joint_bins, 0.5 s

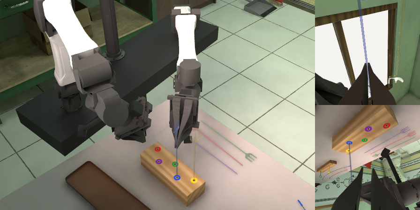R joints -20 10 98 54 50 -45, 421 -342 178, 44 52 -73, -58 79 22, 15. L joints 50 70 47 -34 77 1, 512 -308 187, 44 -89 13, 90 44 1, 2. Camera 892 -798 874, -50 55 -67, 76 65 -3

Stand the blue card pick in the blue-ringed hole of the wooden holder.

128 128 128 128 128 128 49 128 135 136 112 128 129 0
